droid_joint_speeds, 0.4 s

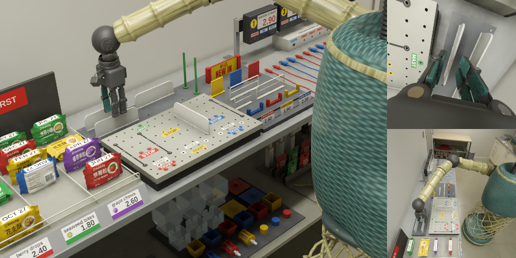R joints 109 -6 57 64 -56 -69 -29, 828 238 51, 0 0 -100, 100 -4 0, 32. Torso joints 612. Camera -570 1155 975, 64 -57 -52, -68 -73 -4

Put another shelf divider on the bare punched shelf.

[-0.07, -0.02, -0.06, -0.01, -0.02, 0.08, 0.00, 0.71, 0.000]
